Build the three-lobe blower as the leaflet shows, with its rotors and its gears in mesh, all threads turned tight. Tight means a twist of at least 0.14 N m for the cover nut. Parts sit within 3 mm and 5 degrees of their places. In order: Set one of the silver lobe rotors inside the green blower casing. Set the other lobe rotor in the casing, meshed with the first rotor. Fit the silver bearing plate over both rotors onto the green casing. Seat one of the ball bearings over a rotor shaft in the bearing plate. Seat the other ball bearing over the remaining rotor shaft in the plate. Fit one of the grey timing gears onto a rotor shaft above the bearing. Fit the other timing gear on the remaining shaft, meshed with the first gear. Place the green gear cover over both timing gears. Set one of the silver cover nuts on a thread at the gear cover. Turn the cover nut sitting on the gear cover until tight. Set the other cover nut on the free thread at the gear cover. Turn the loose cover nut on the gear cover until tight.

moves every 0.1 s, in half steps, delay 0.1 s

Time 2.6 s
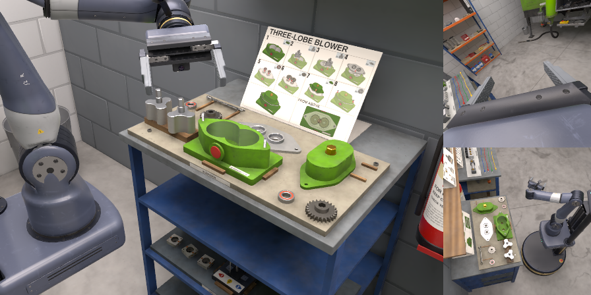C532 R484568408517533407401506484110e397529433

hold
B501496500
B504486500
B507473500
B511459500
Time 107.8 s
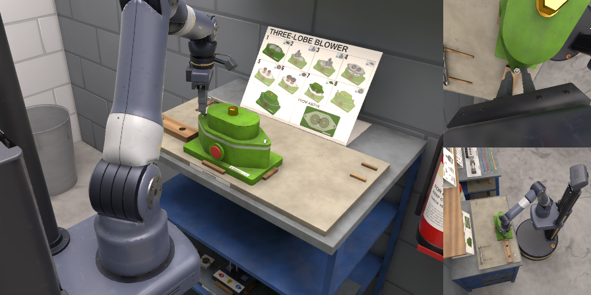C532 R485637524498600500489500401021e465539451

R499516497
R499520497
R499516497
R501510498
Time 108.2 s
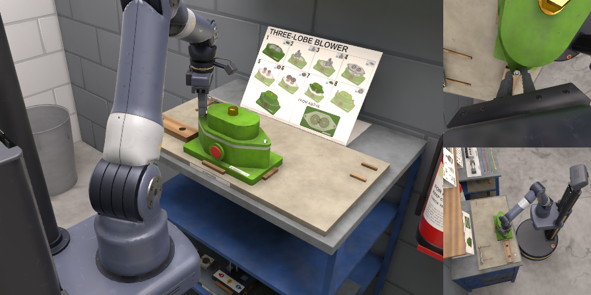C532 R485641524498600500489500401021e466540452

R501502498500500500479
hold
hold
hold
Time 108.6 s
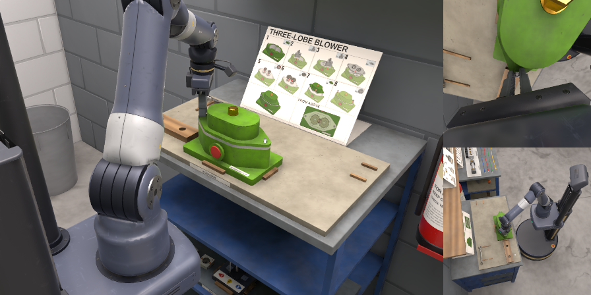C532 R485641524498600500489500401012e466540453

R499498497500508500500
R499498497500548500500
R499498497500592500500
R499498497499614502500
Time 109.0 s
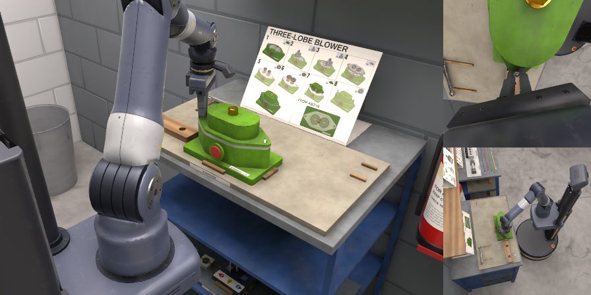C532 R485641524499600500456499410012e465540452

R499498497499618502500
R499498497497618501500
R499498497499616502500
R499498497499618502500
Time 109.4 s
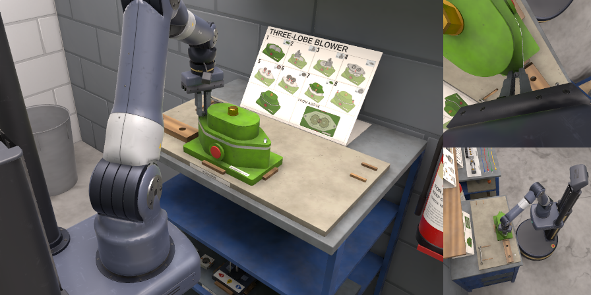C532 R485641524499600500406499467012e465540452

R499498497499618502500
R499498497499618502500
R499498497499618502500
R499498497499616502500
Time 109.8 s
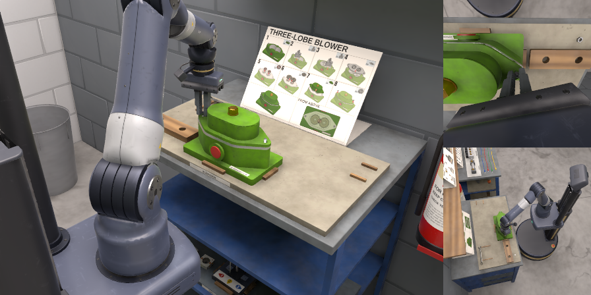C532 R485641524499600500421500561012e465540452

R499498497499616502500
R499498497499618502500
R499498497499618502500
R499498497499618502500
